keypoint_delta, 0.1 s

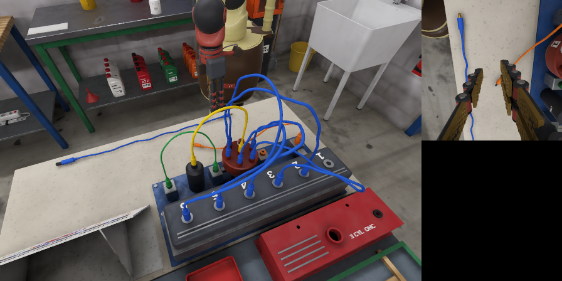R 2 489 591, 3 100 0, 38 -1 -92, 30. Base. Camera 659, -2 76 65, 100 2 0

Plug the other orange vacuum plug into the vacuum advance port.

R478514489508501501479501494 B500500500
